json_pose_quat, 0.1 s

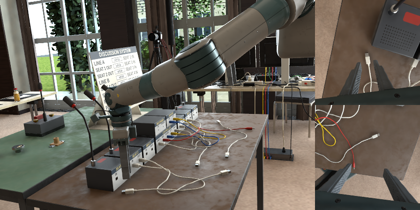R 381 -374 239, -10 1 -99, 0 -100 -1, 90. L 573 479 76, -1 0 -100, 42 -91 0, 34. Base. Camera 46 1338 516, 41 -89 -21, -91 -40 -8
{"right": {"position": [0.381, -0.374, 0.239], "rotation": [0.003, -0.999, -0.002, 0.050], "gripper": 0.090}, "left": {"position": [0.573, 0.479, 0.076], "rotation": [0.002, -0.976, -0.217, 0.002], "gripper": 0.034}, "base": [0.000, 0.000, 0.000]}

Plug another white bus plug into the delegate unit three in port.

{"left": {"position": [0.568, 0.475, 0.036], "rotation": [0.002, -0.975, -0.224, 0.002]}}
